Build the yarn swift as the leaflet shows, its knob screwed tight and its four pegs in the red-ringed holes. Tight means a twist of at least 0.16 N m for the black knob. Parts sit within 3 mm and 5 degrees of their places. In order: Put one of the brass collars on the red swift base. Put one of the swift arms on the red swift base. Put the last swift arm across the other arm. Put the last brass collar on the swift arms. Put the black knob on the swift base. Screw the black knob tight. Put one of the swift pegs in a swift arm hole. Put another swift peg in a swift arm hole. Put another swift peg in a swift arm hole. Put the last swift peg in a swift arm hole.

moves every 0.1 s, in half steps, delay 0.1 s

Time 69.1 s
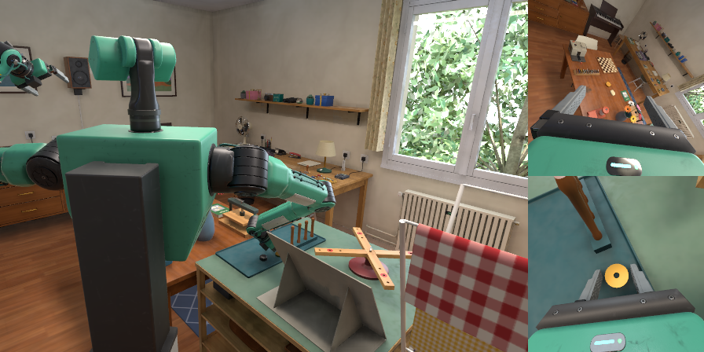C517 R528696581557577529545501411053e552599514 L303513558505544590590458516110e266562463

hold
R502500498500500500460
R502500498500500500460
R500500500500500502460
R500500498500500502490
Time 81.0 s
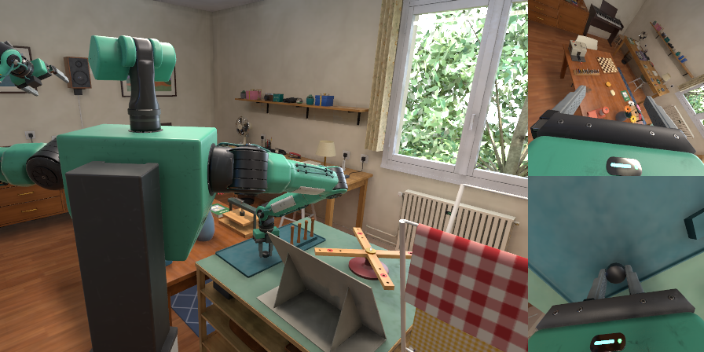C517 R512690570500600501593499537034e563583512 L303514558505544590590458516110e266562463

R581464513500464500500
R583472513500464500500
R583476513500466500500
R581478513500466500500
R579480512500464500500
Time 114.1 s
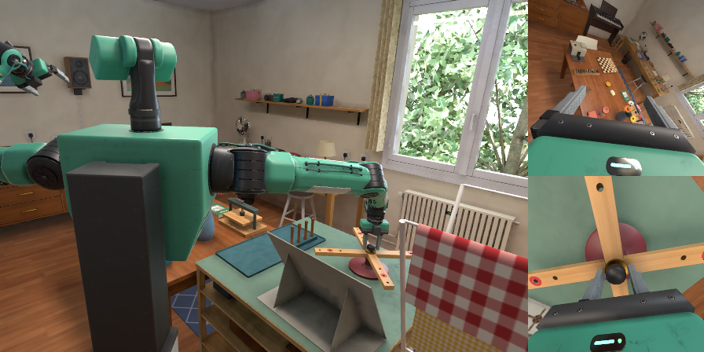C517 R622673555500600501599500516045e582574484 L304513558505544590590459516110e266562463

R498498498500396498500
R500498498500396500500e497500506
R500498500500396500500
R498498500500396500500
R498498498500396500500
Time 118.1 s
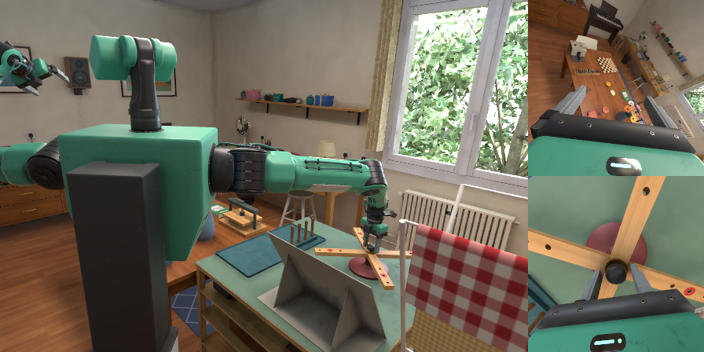C517 R622673555500600501544501410053e582572485 L304513558505544590590459516110e266562463

R498476500
R489458502503500496500
R461454511506500487500
R435460523513500476482
R417470532516498470500
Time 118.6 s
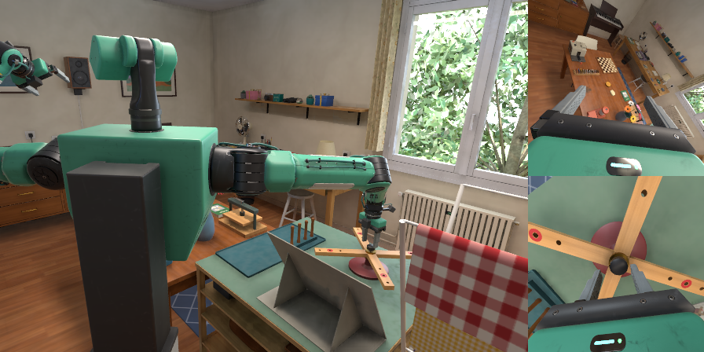C517 R616666558507600504544501410052e585565478 L304513558504544590590459516110e266562463

R411476533516498468500
R408482534518498469500
R410484535518498469500
R410484535518498469500
R410486535518498469500e483498550
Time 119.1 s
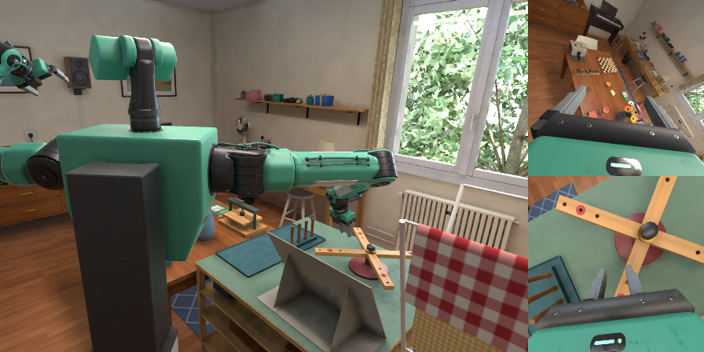C517 R592660568537591520546501411035e585562480 L304513558504544590590459516110e266562463

R408488534518498469500
R408486536518498469500
R406490534513498476500
R403494533509500485500e455512581
R403500533505500493500e451512579
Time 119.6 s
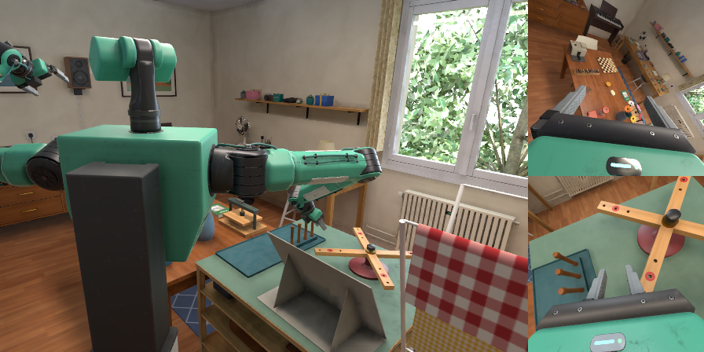C517 R566658578558575533548501412035e576565499 L303513558505544590590458516110e266562462

R403506533e448518574
R403514533e444520571
R406524534e436522574
R425538531e438534562
R446548527e447540545
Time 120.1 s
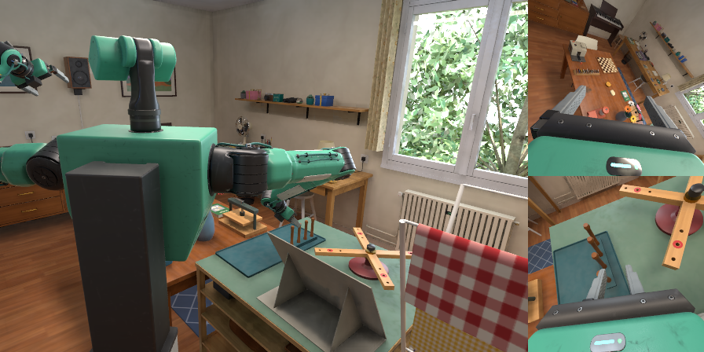C517 R539662588560573534548501412035e560571518 L303513558505544590590458516110e266562463

R472544517e462530530
R492530509
R502518502
R504510499
hold
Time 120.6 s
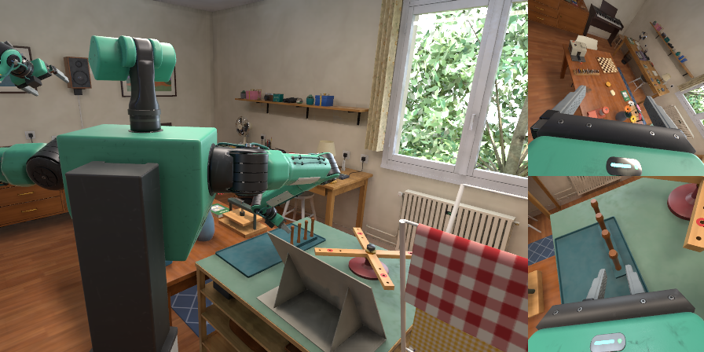C517 R534671592560573533548501412035e555576522 L303513558505544590590458516110e266562463

R502500498
hold
hold
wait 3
R505498497
hold
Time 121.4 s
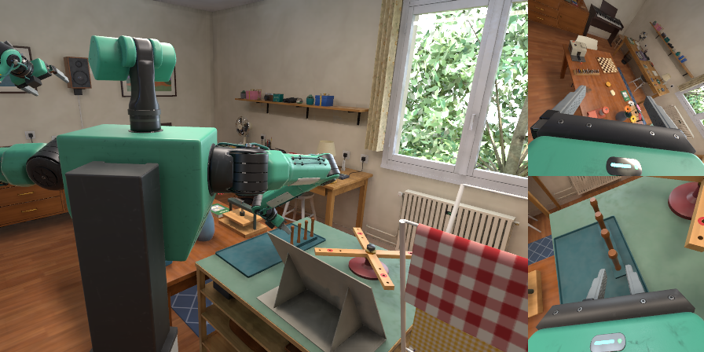C517 R534672592560573533548501412035e555576521 L303513558505544590590458516110e266562463

hold
R500500498
hold
R506506501
R513516508
R520526514
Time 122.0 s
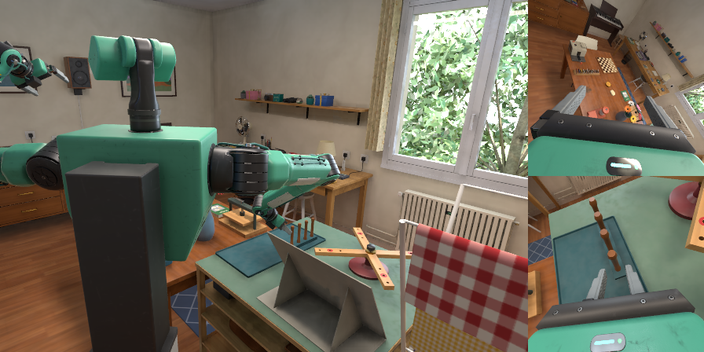C517 R536674593560573533548501412035e554577522 L303513558505544590590458516110e266562463

R526532515
R525532511
R519522507
R513514504
R510508502
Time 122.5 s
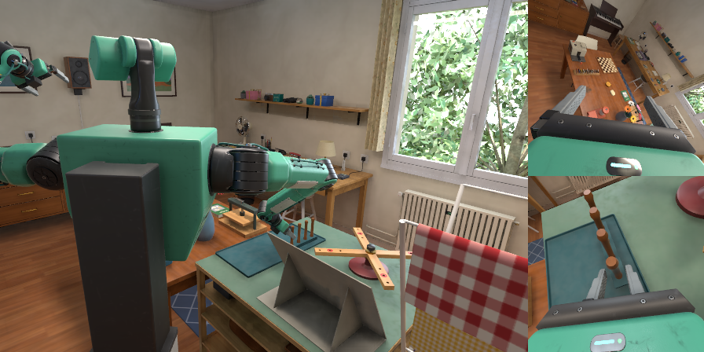C517 R541681596560573533548501412035e553582522 L303513558505544590590458516110e266562463

R506504501
hold
hold
R500498498500500500464
hold
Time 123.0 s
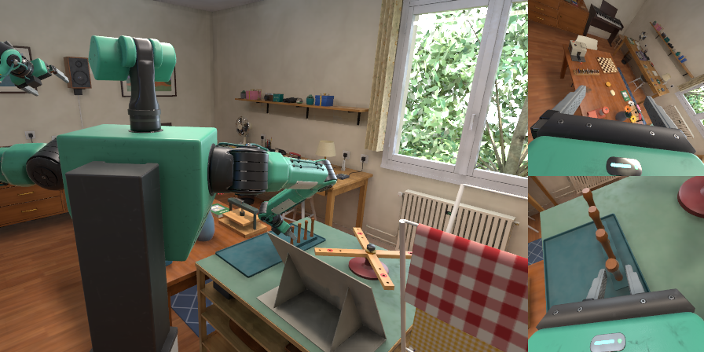C517 R542682596560573533548501412025e553582522 L303513558505544590590458516110e266562463

hold
hold
R502496498
R502476498
R505452497e513472498
R513430494e524458490
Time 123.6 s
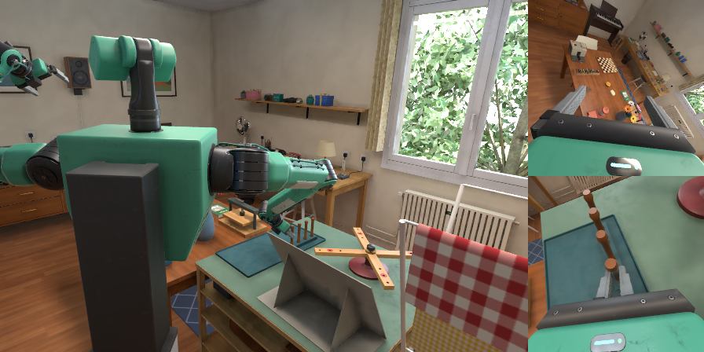C517 R542678596560573534548501412012e554579521 L303513558505544590590458516110e266562463

R528420489e536452478
R554430481e545458465
R578446475500502500500e549462456
R592460474
R596470473500502500500
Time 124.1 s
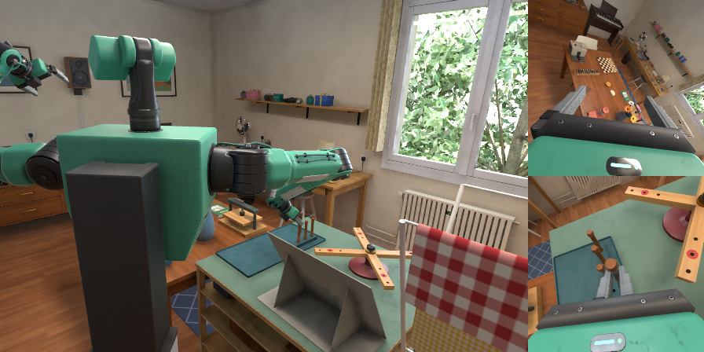C517 R555661592560573533548501412012e568567510 L303513558505544590590458516110e266562463

R599478471
R599482471500502500500
R599486471500502500500e531486451
R599488471500502500500
R599490471500502500500
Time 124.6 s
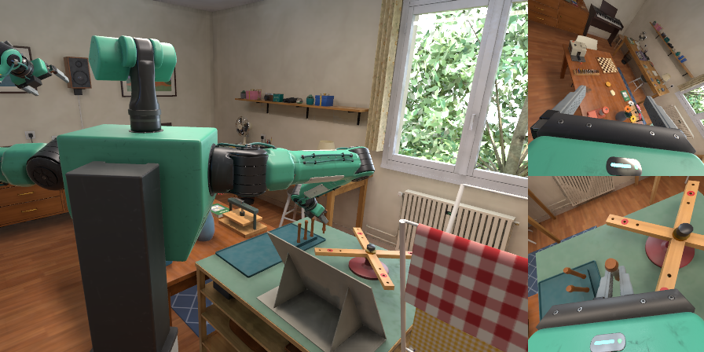C517 R582655585560573532546501411012e578563494 L303513558505544590590458516110e266562463

R597494469500502500500
R599494469
R599494471500502500500e514492468
R597494471
R597494471
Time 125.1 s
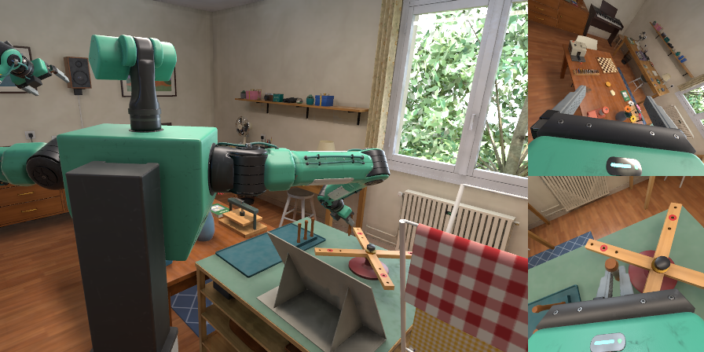C517 R610654577561573531545501410012e584562482 L304513558504544590590459516110e266562463

R599496471500502500500
R599498471
R597500469502502498500
R597500471502502498500
R597502471500502500500e499506508
